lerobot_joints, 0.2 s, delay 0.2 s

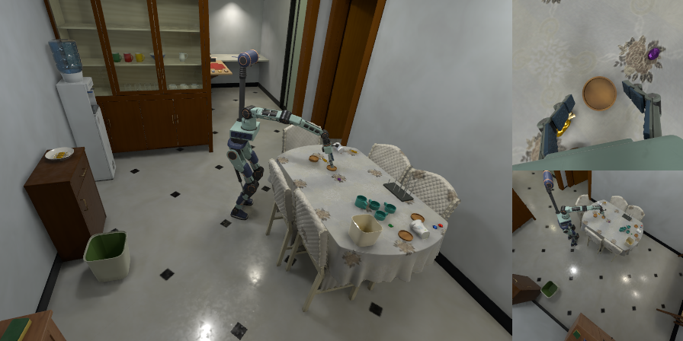R joints 25 77 44 48 -53 43 13, 814 -99 830, 42 0 -91, -1 -100 -1, 107. Torso joints 366. Base. Camera 562 -2217 2031, -16 82 -55, 97 23 6
{"j1.pos": 24.9, "j2.pos": 77.5, "j3.pos": 44.2, "j4.pos": 48.3, "j5.pos": -53.0, "j6.pos": 43.1, "j7.pos": 13.4, "grip.pos": 78, "t1.pos": 366.4, "forward.pos": 0.0, "left.pos": 0.0, "turn_left.pos": 0.0}

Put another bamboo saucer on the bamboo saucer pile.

{"j1.pos": 24.6, "j2.pos": 78.4, "j3.pos": 43.7, "j4.pos": 47.9, "j5.pos": -53.1, "j6.pos": 42.5, "j7.pos": 13.4, "grip.pos": 78, "t1.pos": 366.3, "forward.pos": -0.1, "left.pos": -0.2, "turn_left.pos": 0.0}
